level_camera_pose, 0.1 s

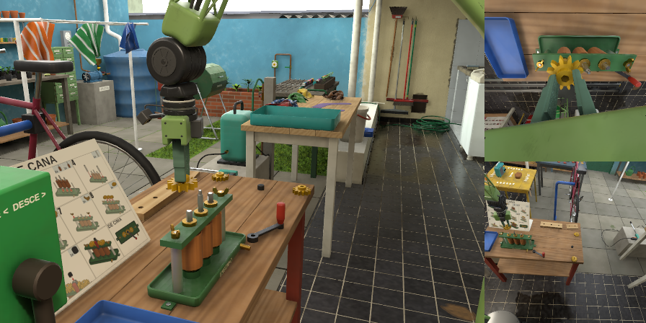R -124 291 833, 0 100 1, 8 -1 100, 26. Base. Camera 524, 0 29 96, 100 0 0
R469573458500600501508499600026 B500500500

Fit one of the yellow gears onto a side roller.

R469574457500600500508499600000
